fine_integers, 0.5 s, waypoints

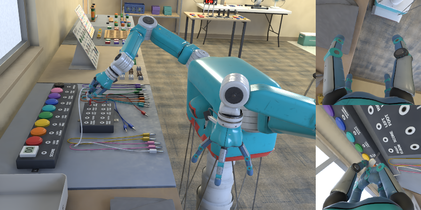R 561 -250 942, 69 -9 -72, -3 99 -15, 7, tips 0 -8 126, -12 0 96, 0 13 122, 17 0 76. L 234 458 1025, 0 0 -100, -50 -86 0, 126, tips 0 73 123, 73 0 123, 0 -73 123, -73 0 123. Base. Camera 577 1105 1506, -22 -89 -41, -98 21 6
56100,-25047,94194,-1099,23741,-1657,718,0,-803,12637,-1160,0,9635,0,1255,12190,1741,0,7620,23386,45810,102504,30317,-8157,-42,12610,0,7273,12312,7278,0,12309,0,-7277,12310,-7279,0,12309,0,0,0

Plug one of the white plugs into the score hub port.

56147,-26219,89277,-1084,23379,-1723,0,0,1611,11027,-1792,0,8397,0,-1060,10719,1728,0,7975,23416,45822,102518,30321,-8155,-36,12610,0,7273,12312,7279,0,12309,0,-7277,12310,-7280,0,12308,-25,0,1
